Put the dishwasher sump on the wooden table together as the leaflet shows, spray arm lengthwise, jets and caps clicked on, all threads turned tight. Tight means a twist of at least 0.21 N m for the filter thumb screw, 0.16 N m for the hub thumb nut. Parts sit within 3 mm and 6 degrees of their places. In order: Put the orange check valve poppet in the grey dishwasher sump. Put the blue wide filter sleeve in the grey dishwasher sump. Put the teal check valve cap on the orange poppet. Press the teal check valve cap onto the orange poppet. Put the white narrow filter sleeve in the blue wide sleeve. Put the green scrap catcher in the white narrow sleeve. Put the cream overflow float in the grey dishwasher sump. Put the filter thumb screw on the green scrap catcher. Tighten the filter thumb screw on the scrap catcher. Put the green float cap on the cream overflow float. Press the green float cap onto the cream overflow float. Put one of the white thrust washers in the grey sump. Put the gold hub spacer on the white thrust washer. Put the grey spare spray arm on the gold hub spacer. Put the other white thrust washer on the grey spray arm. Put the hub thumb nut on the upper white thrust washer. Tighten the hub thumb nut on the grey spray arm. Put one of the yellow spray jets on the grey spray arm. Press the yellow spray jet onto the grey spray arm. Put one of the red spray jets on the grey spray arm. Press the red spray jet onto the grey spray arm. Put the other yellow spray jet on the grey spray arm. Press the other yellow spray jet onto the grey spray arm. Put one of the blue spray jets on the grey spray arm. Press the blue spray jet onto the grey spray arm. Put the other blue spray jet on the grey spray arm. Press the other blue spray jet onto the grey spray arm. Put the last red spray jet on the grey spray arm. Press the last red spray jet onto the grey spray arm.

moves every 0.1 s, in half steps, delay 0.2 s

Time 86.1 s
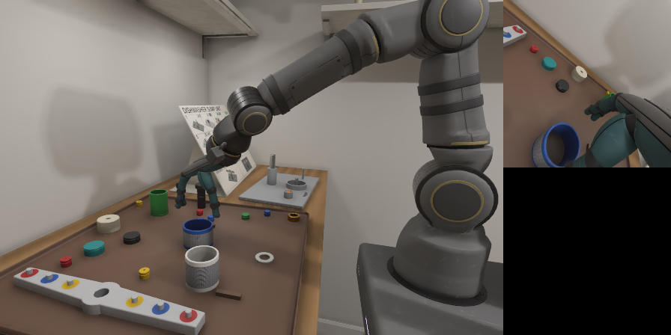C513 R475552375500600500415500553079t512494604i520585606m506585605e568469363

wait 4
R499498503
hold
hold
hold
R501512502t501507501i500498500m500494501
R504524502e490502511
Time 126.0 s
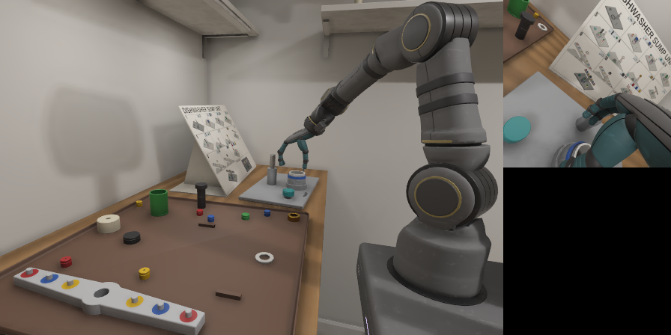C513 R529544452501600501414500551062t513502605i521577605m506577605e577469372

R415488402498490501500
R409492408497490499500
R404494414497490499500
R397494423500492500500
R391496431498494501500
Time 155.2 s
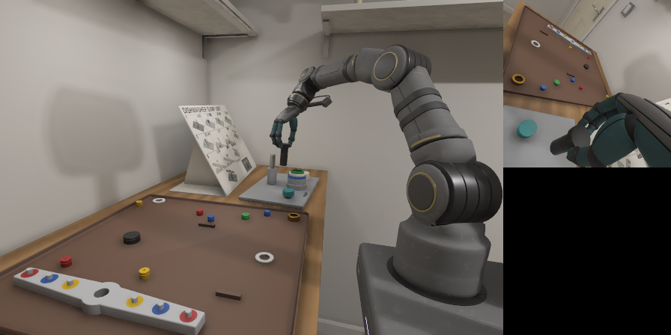C513 R527529458500600500421500439025t512518605i520557605m505555605e575485404

R545524545502472499500
R526530526501484497500
R511522510
R502510503500498500500
hold
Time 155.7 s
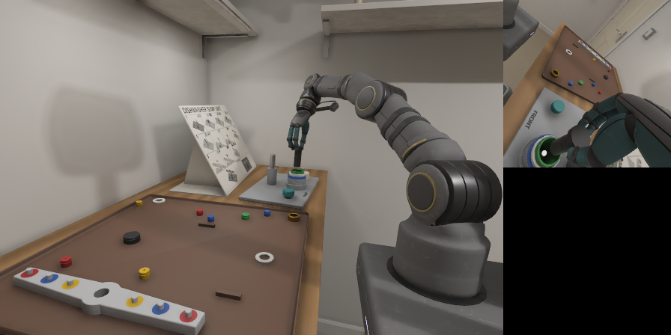C513 R537534467500600500435500424025t512518605i520557605m505555605e573499415

hold
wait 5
R496502498
R495506496
R495508496
R496508498
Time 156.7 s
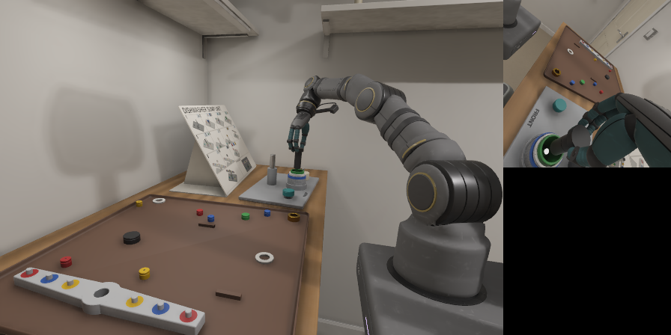C513 R536534467500600500435500424025t512518605i520557605m505555605e573498415

R497508499
R500512500
R500520500
R500528500
R499536498
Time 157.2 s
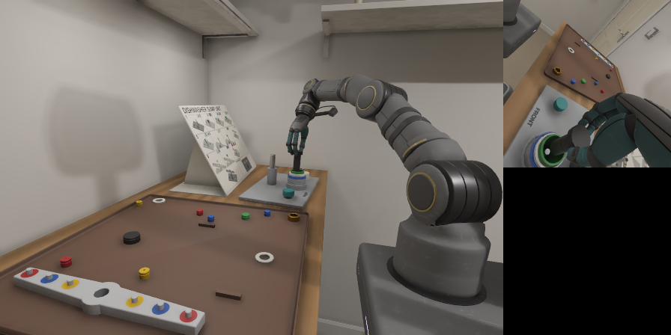C513 R536537467500600500435500424025t512518605i520557605m505555605e574498415

R499538498
R499536498
R500532500t500514496m500494498
R499534503
R499530503
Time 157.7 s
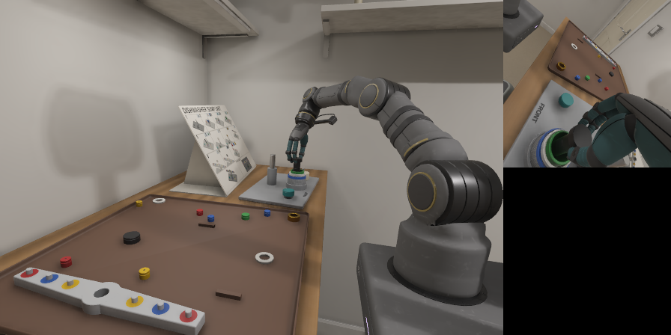C513 R536544466499600500435500424025t512519604i519556605m505555605e574497414

R498510501t500506499i500495499
R499502498m500496499
Ri500494499
R499500498t501508499m500495500
hold
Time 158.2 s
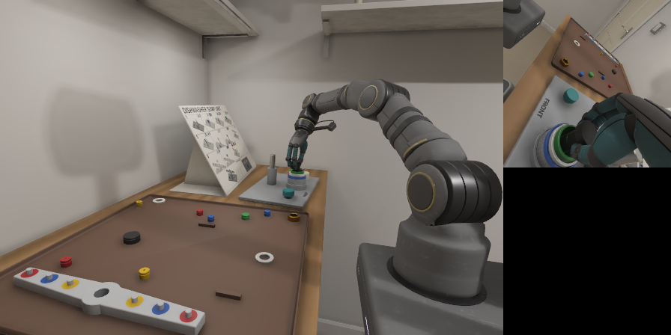C513 R536548467500600500435500424017t511523603i520553605m505552604e575497415

Rt501510498i499494499m500495499
Rt502511497i499493498m500494498
hold
R498496501t502512497
R498490501
R500480500
R499472498
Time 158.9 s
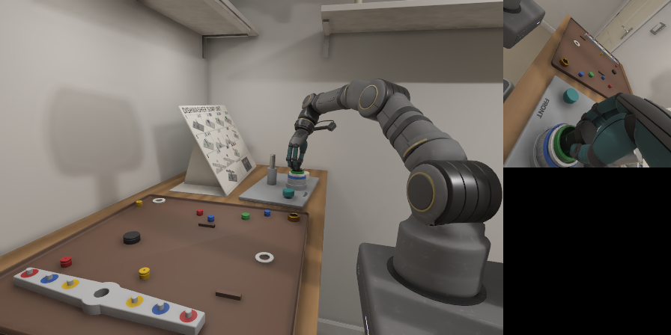C513 R536547467500600500435500424016t511523604i520553605m505551605e574497415

R499468498
R499468498
R500472500
R500480500
R498488501
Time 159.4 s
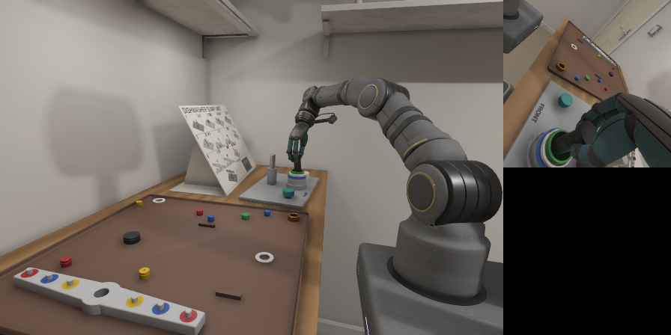C513 R536541467500600500435500424016t511523604i520553605m505551605e574497414

hold
hold
hold
R502502499499500506500
R504504500500500512500
R504510500499500517500
